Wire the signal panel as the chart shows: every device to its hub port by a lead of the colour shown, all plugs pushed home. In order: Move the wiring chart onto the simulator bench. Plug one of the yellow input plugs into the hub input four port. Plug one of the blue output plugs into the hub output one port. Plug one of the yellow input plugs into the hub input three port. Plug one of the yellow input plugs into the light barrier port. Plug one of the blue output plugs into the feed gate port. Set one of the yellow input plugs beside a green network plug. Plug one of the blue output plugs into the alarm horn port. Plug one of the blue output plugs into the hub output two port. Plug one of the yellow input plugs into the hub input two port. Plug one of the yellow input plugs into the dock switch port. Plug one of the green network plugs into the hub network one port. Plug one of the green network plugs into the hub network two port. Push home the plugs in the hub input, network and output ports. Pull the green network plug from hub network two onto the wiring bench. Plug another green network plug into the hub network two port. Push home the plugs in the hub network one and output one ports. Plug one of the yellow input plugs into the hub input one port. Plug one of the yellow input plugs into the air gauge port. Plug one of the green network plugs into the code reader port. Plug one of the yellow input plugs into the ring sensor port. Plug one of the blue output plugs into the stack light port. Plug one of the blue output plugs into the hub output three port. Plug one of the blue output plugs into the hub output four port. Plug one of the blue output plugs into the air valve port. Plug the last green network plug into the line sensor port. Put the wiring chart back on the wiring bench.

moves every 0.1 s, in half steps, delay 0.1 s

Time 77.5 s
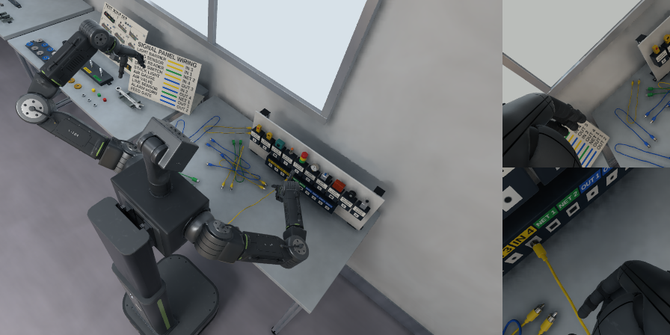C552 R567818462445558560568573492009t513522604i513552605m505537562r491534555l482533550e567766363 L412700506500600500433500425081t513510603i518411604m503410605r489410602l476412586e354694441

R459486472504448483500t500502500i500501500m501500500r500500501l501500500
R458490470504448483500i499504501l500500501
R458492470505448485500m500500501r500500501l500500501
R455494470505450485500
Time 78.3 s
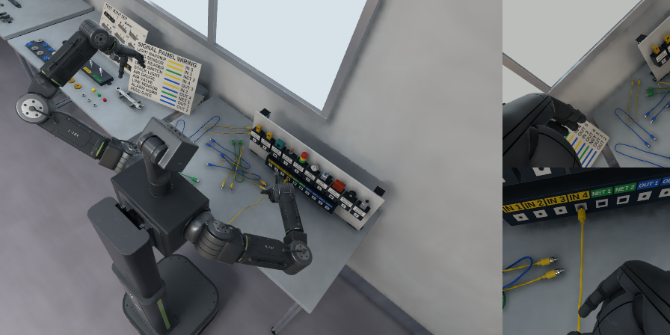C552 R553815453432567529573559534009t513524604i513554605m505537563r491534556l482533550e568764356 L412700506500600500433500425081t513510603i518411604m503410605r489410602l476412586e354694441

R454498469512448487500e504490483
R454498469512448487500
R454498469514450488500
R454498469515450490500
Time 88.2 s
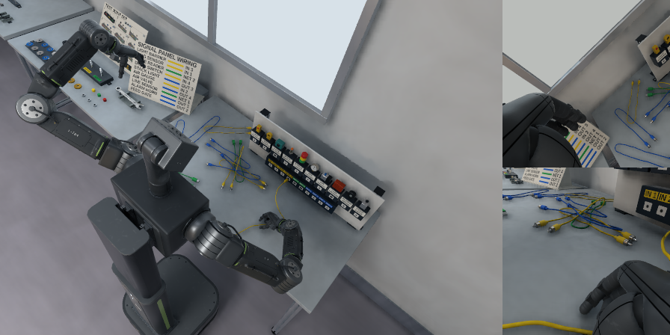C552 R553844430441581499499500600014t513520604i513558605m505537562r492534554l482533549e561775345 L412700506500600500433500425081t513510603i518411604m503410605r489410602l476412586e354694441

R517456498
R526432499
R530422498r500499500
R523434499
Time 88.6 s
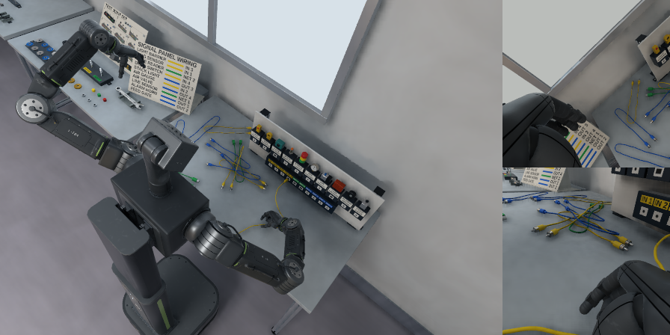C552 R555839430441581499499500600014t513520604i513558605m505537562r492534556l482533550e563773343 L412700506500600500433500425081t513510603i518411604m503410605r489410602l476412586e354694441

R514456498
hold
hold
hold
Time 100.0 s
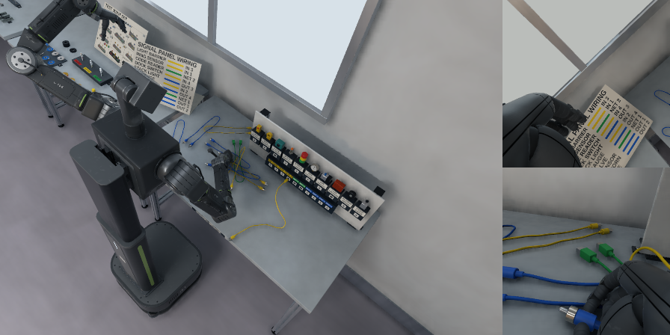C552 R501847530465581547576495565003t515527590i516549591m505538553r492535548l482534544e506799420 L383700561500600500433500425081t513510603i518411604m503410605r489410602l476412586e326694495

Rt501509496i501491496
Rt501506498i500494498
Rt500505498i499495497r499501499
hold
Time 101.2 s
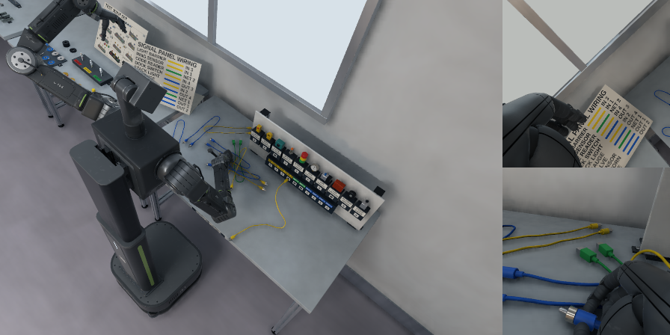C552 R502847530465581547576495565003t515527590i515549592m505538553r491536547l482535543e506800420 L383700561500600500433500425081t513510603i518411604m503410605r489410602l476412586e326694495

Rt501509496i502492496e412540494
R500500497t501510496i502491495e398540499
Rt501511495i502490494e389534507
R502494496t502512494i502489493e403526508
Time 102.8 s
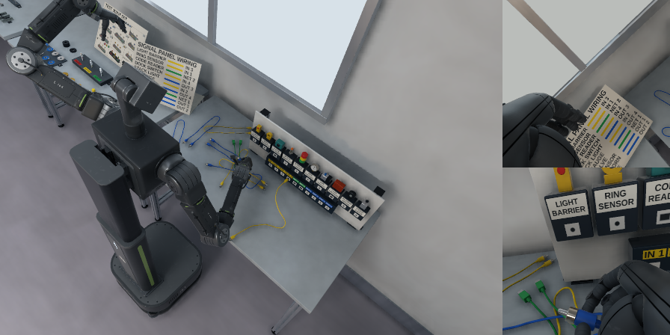C552 R526820502457564563585506552002t514528590i515548591m505538553r491536547l482535543e499801393 L383700560500600500433500425081t513510603i518411604m503410605r489410602l476412586e326694496

R594434388526520530500
R595434390526518530500
R593434391527518527500e521432409
R592430392528518526500e508442421
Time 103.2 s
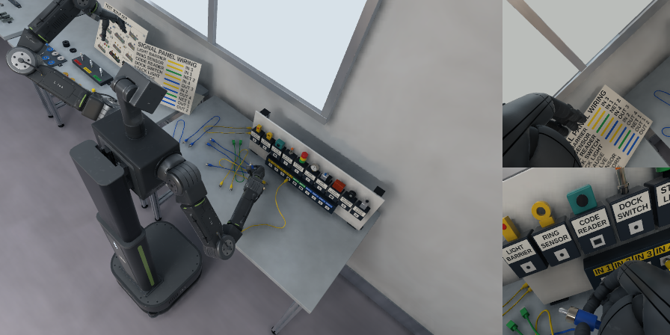C552 R540810486455548575588514544002t514528590i515548591m505538553r491536547l482535543e504792377 L383700560500600500433500425081t513510603i518411604m503410605r489410602l476412586e326694496

R587424396531518526500e493458437
R578414407531516523500
R563406426530510519500
R544400448528506513500
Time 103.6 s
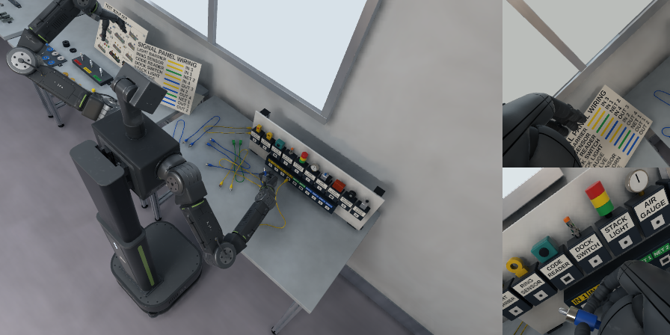C552 R553798471457530585590519539002t514528590i515548591m505538553r491536547l482535543e504785366 L383700560500600500433500425081t513510603i518411604m503410605r489410602l476412586e326694496

R526396469525502510500
R512394484522502507500
R505392493521500506500
R500392497521500506500
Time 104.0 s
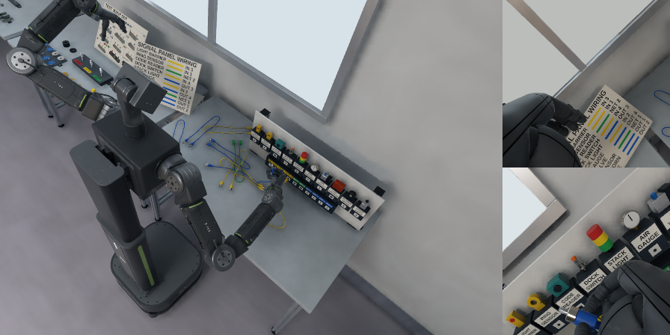C552 R557782466457517589590519540002t514528590i515548591m505538553r491536547l482535543e504783364 L383700560500600500433500425081t513510603i518411604m503410605r489410602l476412586e326694496

R499390498520500504500
R499384498517500504500
R499374498513500502500
R499364498e548442487
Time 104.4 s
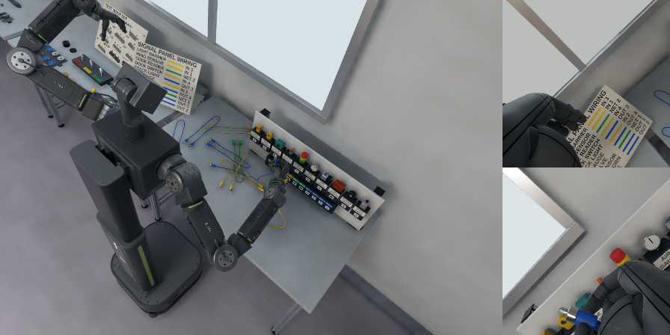C552 R557764466457508590589517541002t514528590i515548591m505538553r491536547l482535543e507780363 L383700560500600500433500425081t513510603i518411604m503410605r489410602l476412586e326694496

R497360500
R497356500
R497356500
R497354500
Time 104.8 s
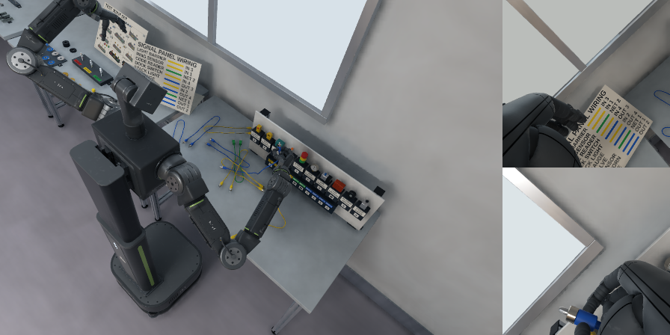C552 R557743466457506590589517542002t514528590i515548591m505538553r491536547l482535543e514771361 L383700560500600500433500425081t513510603i518411604m503410605r489410602l476412586e326694495

R497356500
R497360500
R499370498
R497380497
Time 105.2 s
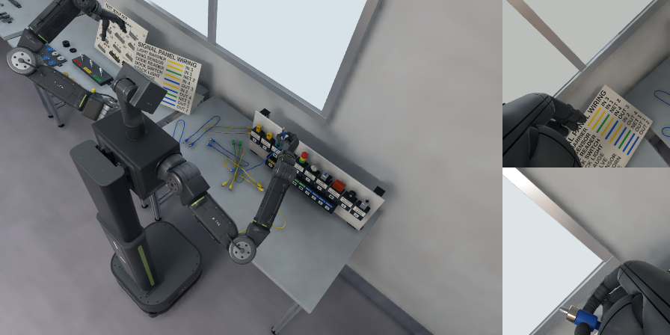C552 R557722466457506590589517542002t514528590i515548592m505538553r491536547l482535543e522759362 L383700560500600500433500425081t513510603i518411604m503410605r489410602l476412586e326694495

R497392497
R497400497
R499406498
R499406498
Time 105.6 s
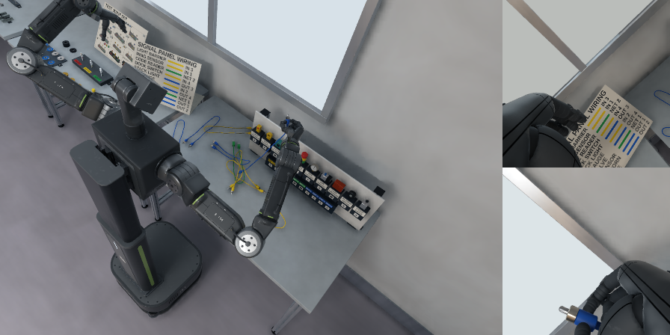C552 R557705466457506590589517542002t514528590i515548592m505538553r491536547l482535543e528747363 L383700560500600500433500425081t513510603i518411604m503410605r489410602l476412586e326694495

R499406498
R497408500
R496406498
R496408498
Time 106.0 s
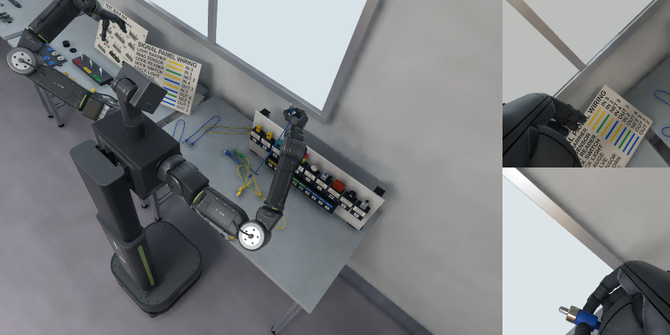C552 R557692466457505590589517542002t514528590i515548592m505538553r491536547l482535543e530735363 L383700560500600500433500425081t513510603i518411604m503410605r489410602l476412586e326694495

R497406497
R499408498
R499406498
R497412500e493430514
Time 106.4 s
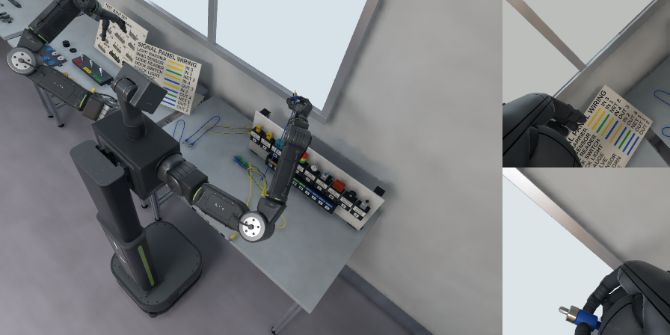C552 R557678466457506590589517542002t514528590i515548592m505538553r491536547l482535543e530722364 L383700560500600500433500425081t513510603i518411604m503410605r489410602l476412586e326694495

R496424498e496442517
R496442498
hold
R499480498
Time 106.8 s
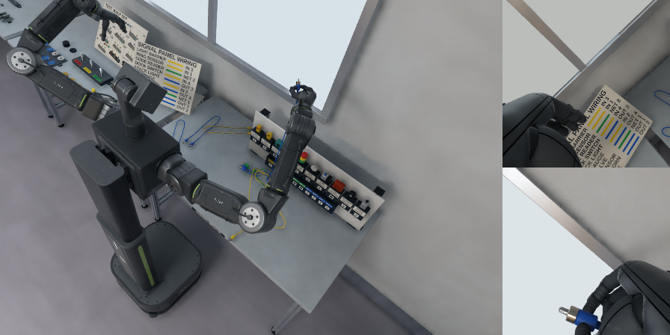C552 R557667466457506590589517542002t514528590i515548592m505538553r491536547l482535543e529712367 L383700560500600500433500425081t513510603i518411604m503410605r489410602l476412586e326694495

hold
R499496498
hold
hold
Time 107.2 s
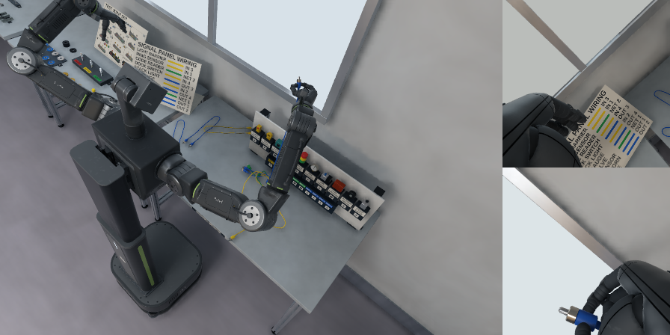C552 R557665466457505590589517542002t514528590i515548592m505538553r491536547l482535543e529711367 L384700560500600500433500425081t513510603i518411604m503410605r489410602l476412586e326694496

hold
hold
hold
R496498498
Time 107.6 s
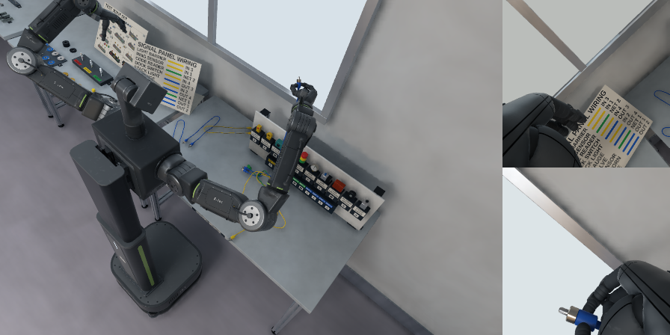C552 R557665466457505590589517542002t513528590i515548592m505538553r491536547l482535543e529711367 L383700560500600500433500425081t513510603i518411604m503410605r489410602l476412586e326694496

hold
hold
hold
hold
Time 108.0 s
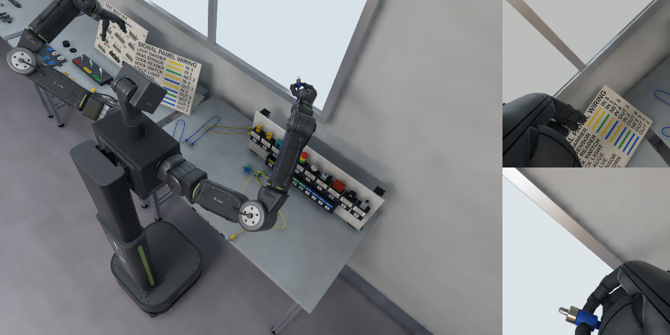C552 R557665466457505590589517542002t513528590i515548592m505538553r491536547l482535543e529711367 L383700560500600500433500425081t513510603i518411604m503410605r489410602l476412586e326694496

hold
hold
hold
hold
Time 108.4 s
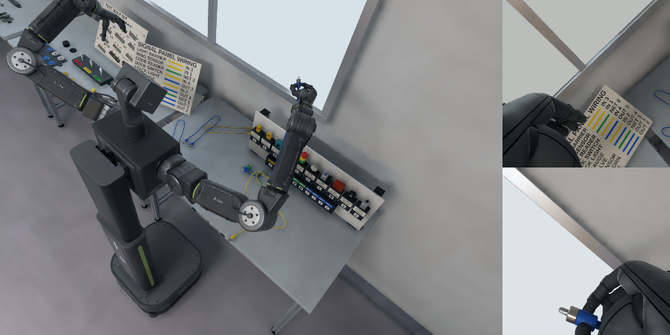C552 R557665466457505590589517542002t513528590i515548592m505538553r491536547l482535543e529711367 L383700560500600500433500425081t513510603i518411604m503410605r489410602l476412586e326694496

hold
hold
hold
hold
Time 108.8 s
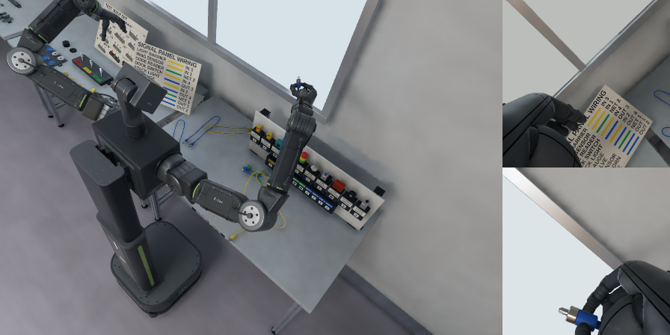C552 R557665466457505590589517542002t513528590i515548592m505538553r491536547l482535543e529711367 L383700560500600500433500425081t513510603i518411604m503410605r489410602l476412586e326694496

hold
hold
hold
hold
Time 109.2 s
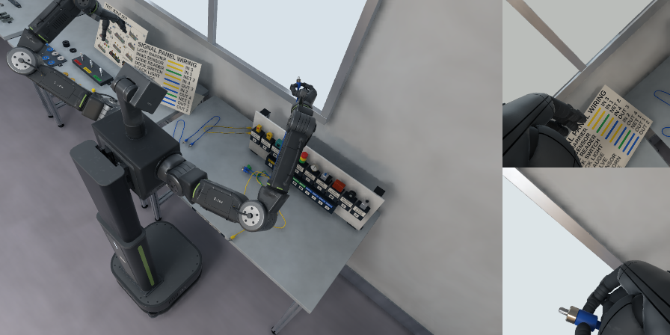C552 R557665466457505590589517542002t513528590i515548592m505538553r491536547l482535543e529711367 L383700560500600500433500425081t513510603i518411604m503410605r489410602l476412586e326694496

hold
hold
hold
hold
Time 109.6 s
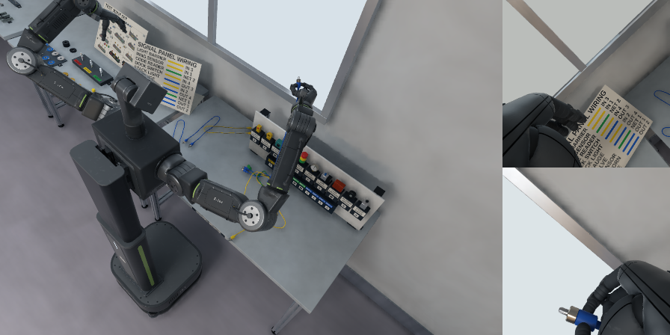C552 R557665466457505590589517542002t513528590i515548592m505538553r491536547l482535543e529711367 L383700560500600500433500425081t513510603i518411604m503410605r489410602l476412586e326694496

hold
hold
hold
hold
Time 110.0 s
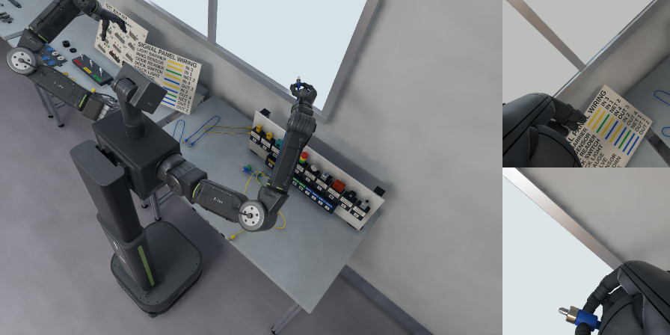C552 R557665466457505590589517542002t513528590i515548592m505538553r491536547l482535543e529711367 L383700560500600500433500425081t513510603i518411604m503410605r489410602l476412586e326694496

hold
hold
hold
hold
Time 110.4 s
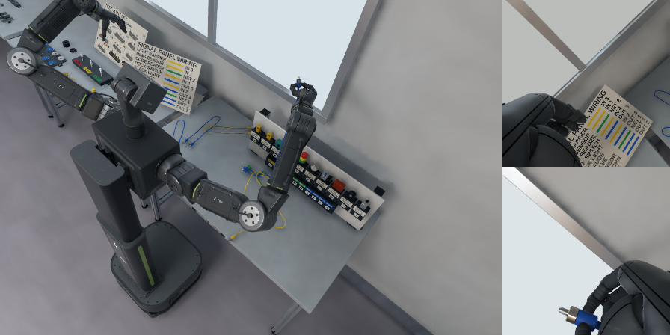C552 R557665466457505590589517542002t513528590i515548592m505538553r491536547l482535543e529711367 L383700560500600500433500425081t513510603i518411604m503410605r489410602l476412586e326694496

hold
hold
hold
hold
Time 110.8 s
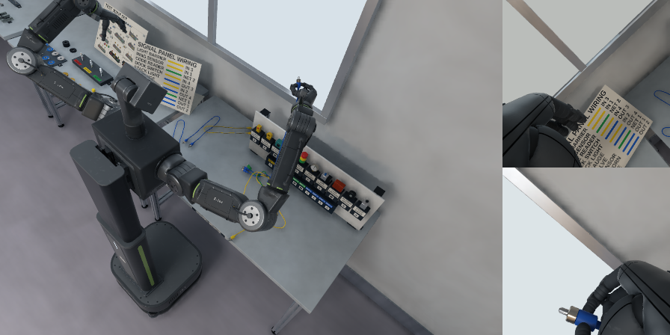C552 R557665466457505590589517542002t513528590i515548592m505538553r491536547l482535543e529711367 L383700560500600500433500425081t513510603i518411604m503410605r489410602l476412586e326694496

hold
hold
hold
hold
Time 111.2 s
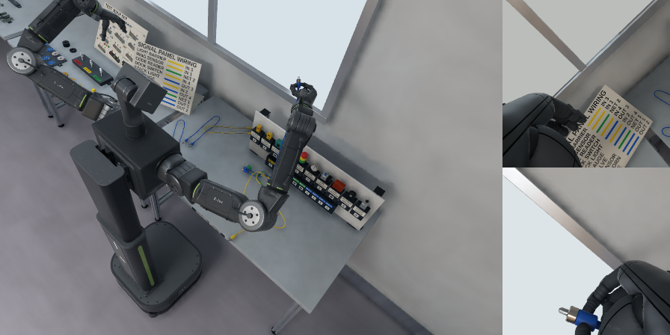C552 R557665466457505590589517542002t513528590i515548592m505538553r491536547l482535543e529711367 L383700560500600500433500425081t513510603i518411604m503410605r489410602l476412586e326694496

hold
hold
R514506480497504500500
R531512462496508498500t504512494
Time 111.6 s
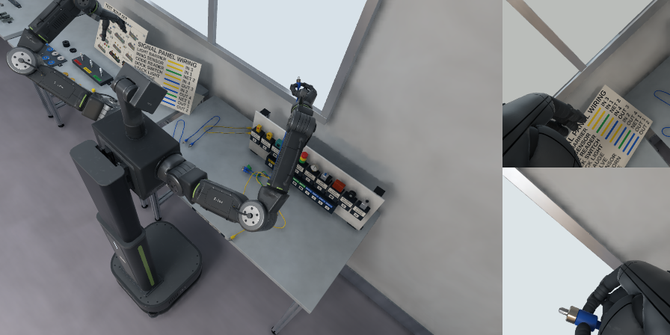C552 R557665466457505590589517542002t513528590i515548592m505538553r491536547l482535543e529711367 L383700560500600500433500425081t513510603i518411604m503410605r489410602l476412586e326694496

R546516446496512498500
R552518441494514500500
R553518440494514500500
R553518440494514500500
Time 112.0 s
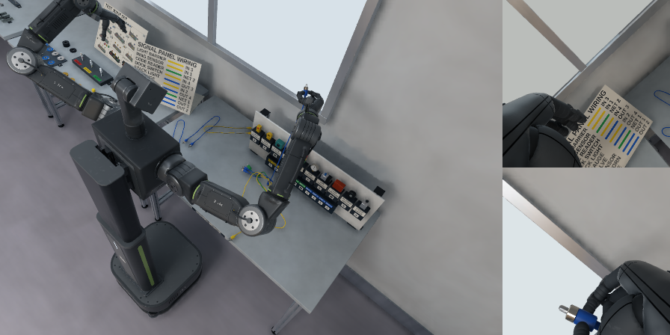C552 R564668458462507592592517536002t515528590i515548592m505538553r491536547l482535543e529715366 L383700560500600500433500425081t513510603i518411604m503410605r489410602l476412586e326694496

R553520440494514500500
R553518440494514500500
R553520440493514498500
R553518440493514498500
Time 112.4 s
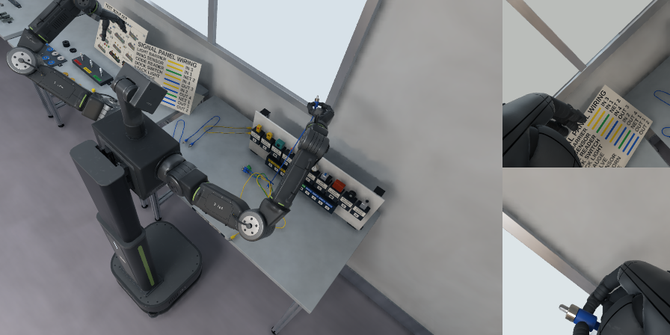C552 R573671449469510595594518529002t515528590i515548592m505538553r491536547l482535543e529719364 L383700560500600500433500425081t513510603i518411604m503410605r489410602l476412586e326694496

R553518440493514498500
R553518440494514500500
R553520440494514500500
R553520440494516500500
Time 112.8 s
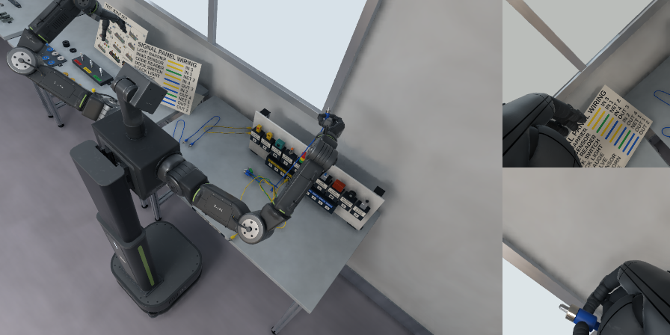C552 R581674440476513596596518522002t515528590i515548592m505538553r491536547l482535543e529722364 L384700560500600500433500425081t513510603i518411604m503410605r489410602l476412586e326694496

R552518441494516500500
R552518441493516501500
R552518441493514501500
R553518440493514501500
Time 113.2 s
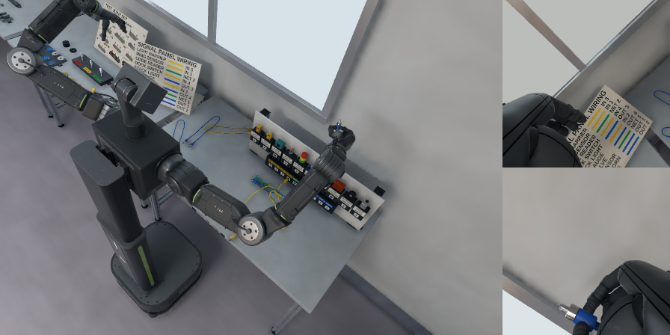C552 R590677431483516597597519514002t515528590i515548592m505538553r491536547l482535543e529723363 L384700560500600500433500425081t513510603i518411604m503410605r489410602l476412586e326694496

R553518440494514500500
R552518441494514500500
R552518441494514500500
R552518441493516501500
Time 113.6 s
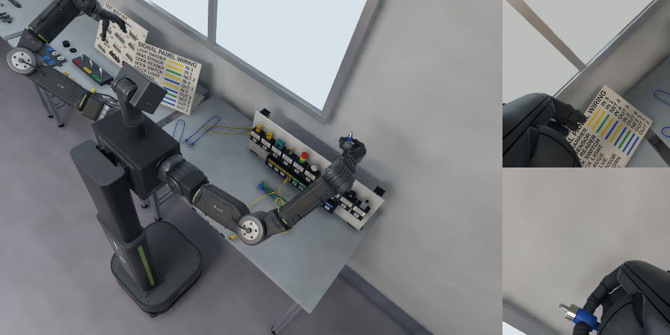C552 R599681422490519598598519506002t515528590i515548592m505538553r491536547l482535543e529723363 L384700560500600500433500425081t513510603i518411604m503410605r489410602l476412586e326694496

R553520440493516501500
R553520440493516501500t501512495
R552518441494516500500
R553518442496516501500
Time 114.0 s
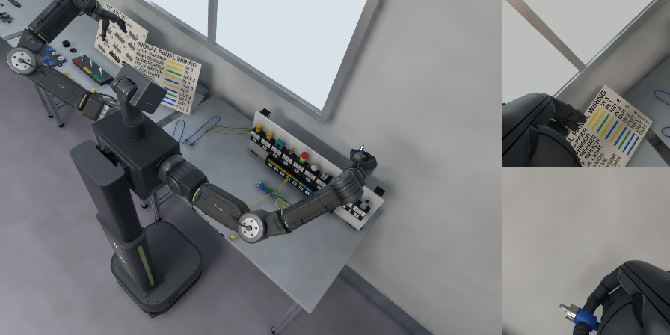C552 R607684413497522597598520498002t515528590i515548592m505538553r491536547l482535543e529720364 L384700560500600500433500425081t513510603i518411604m503410605r489410602l476412586e326694496

R552524444496516501500
R547534448494514502500
R537556457491512505500
R523576469490508506500
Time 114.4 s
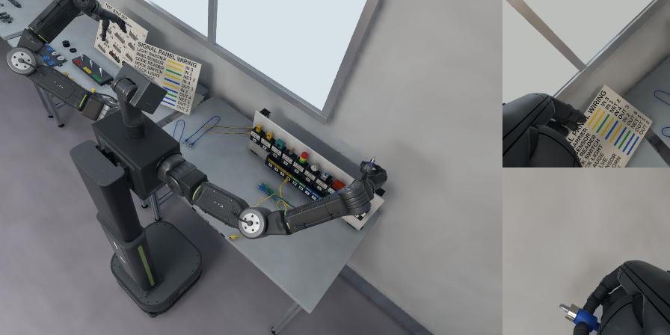C552 R616688404504524597597521491002t515528590i515548592m505538553r491536547l482535543e529717365 L384700560500600500433500425081t513510603i518411604m503410605r489410602l476412586e326694495

R500596473488506511500
R482604473488504511500
R465594469489502512500e499612490 Le500500500
R457580469491502511500e491596487
